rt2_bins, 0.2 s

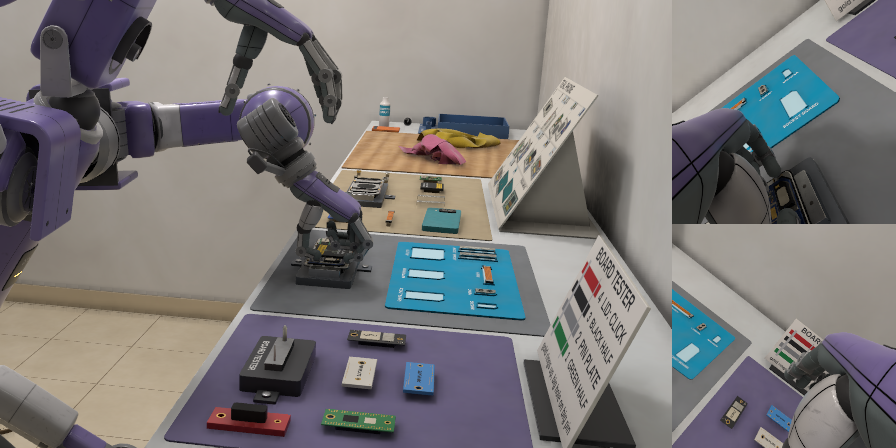R 442 -199 282, 0 0 -100, 100 0 0, 96, tips 15 -12 123, 21 106 124, 4 106 125, -13 107 122. L 500 36 25, 0 0 -100, -100 7 -1, 19, tips 16 -23 106, 17 -71 107, 6 -43 75, -10 -41 66. Base. Camera 554 -1121 396, -4 97 -26, 100 6 4

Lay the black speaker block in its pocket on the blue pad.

0 128 128 128 128 128 128 0 128 128 128 128 128 128 128 128 128 128 128 128 128 128 128 128 128 128 223 129 125 128 129 131 128 128 128 128 128 128 128 128 128 128
